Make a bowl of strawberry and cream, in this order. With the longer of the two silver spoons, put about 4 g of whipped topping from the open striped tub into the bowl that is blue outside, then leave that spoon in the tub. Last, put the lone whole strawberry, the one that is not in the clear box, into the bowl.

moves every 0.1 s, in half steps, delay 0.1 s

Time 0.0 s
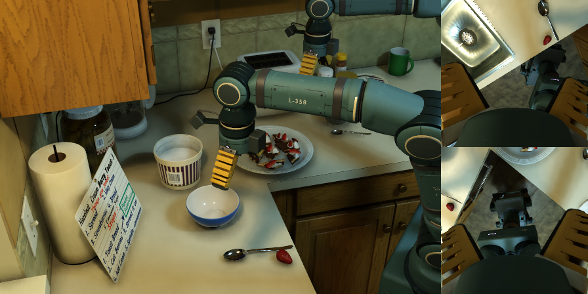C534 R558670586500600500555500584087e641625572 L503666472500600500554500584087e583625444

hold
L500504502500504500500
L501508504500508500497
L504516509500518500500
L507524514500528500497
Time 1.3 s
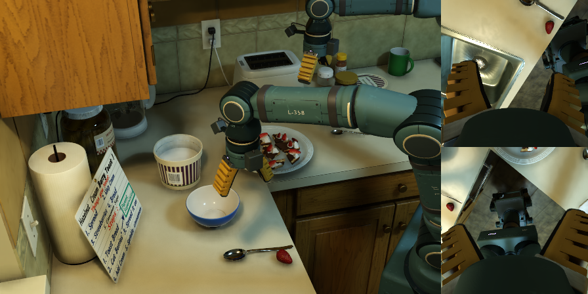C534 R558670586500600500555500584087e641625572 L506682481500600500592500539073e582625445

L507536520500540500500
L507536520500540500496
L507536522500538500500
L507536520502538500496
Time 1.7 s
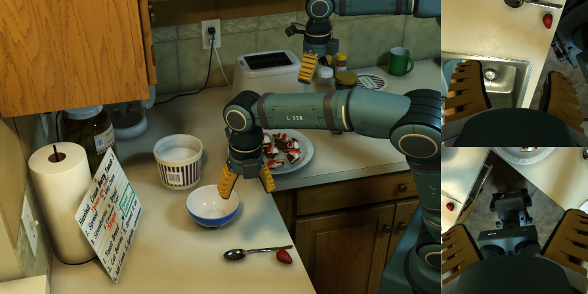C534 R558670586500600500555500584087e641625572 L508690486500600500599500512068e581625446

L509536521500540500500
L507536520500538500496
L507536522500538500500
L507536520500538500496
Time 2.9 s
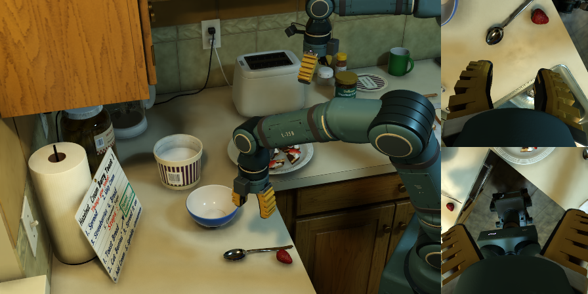C534 R558670586500600500555500584087e641625572 L512712498500600500575500434052e572628451

L509546523500540500500
L509550523500540500495
L507554522500538500500
L508560525500538500494
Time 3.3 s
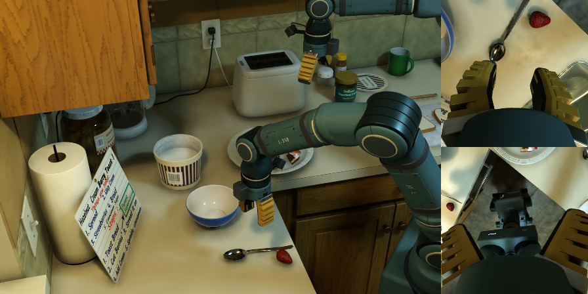C534 R558670586500600500555500584087e641625572 L514722503500600500554500416045e567630454

L508570525500538500500
L509582523500534500495
L507590520500530500500
L508590518502524500497
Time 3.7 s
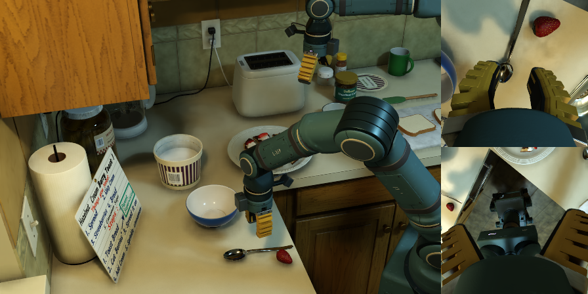C534 R558670586500600500555500584087e641625572 L516738508500600499532499405037e558636459

L506574516502518500500
L503548511500512500500
L503524505500508500500
L501510502
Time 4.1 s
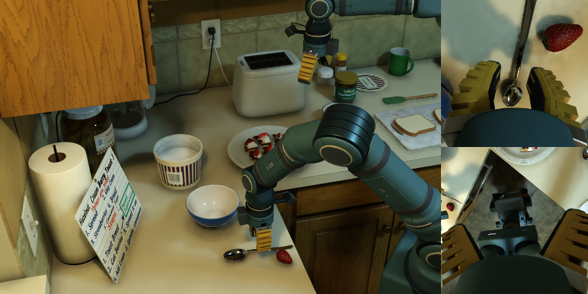C534 R558670586500600500555500584087e641625572 L516750510501600500522500402036e552640463

hold
hold
L500500500500500502494
L500504498
L501510496500498500486
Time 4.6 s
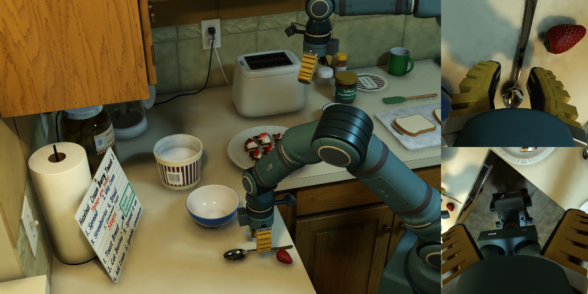C534 R558670586500600500555500584087e641625572 L517750510500600500521500402036e552641463

L504518493500498500500
L504524491
L504522493
L500518498
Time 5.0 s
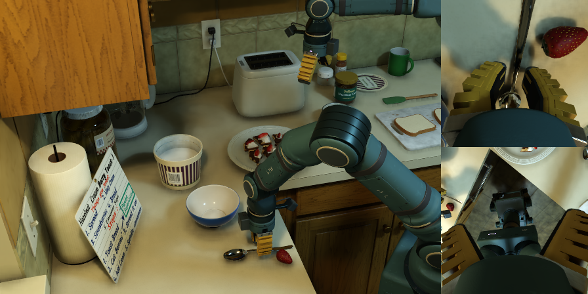C534 R558670586500600500555500584087e641625572 L517754509500600500522500403024e550642464

L500514500
L500510500
hold
hold
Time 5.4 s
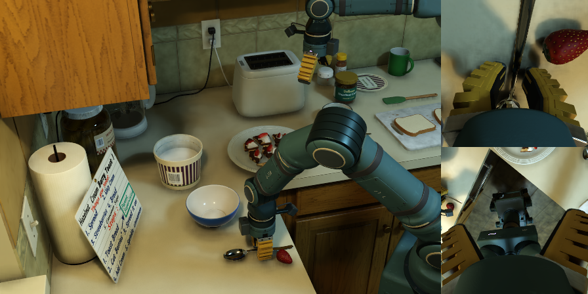C534 R558670586500600500555500584087e641625572 L517756509500600500522500403024e549643465

hold
L500502500
L500506500
L500510500
L500512502
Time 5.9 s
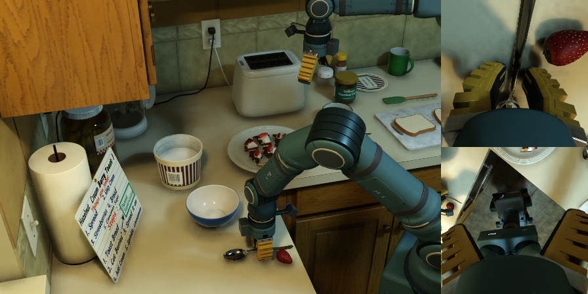C534 R558670586500600500555500584087e641625572 L517758509500600500522500403024e549643465

L500512502
L500500500500500500496
hold
hold
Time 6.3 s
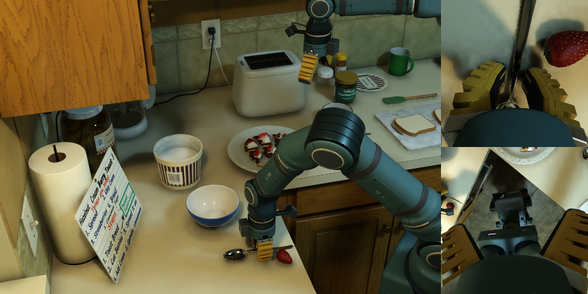C534 R558670586500600500555500584087e641625572 L517758509500600500522500403024e549643465

hold
hold
hold
L500500502500500500490
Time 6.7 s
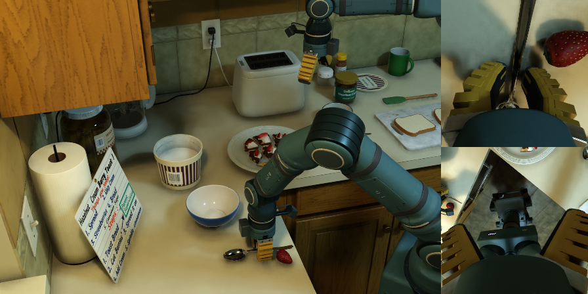C534 R558670586500600500555500584087e641625572 L517758509500600500522500403022e549643465

L500500502500500500490
L500500500500500500485
hold
hold
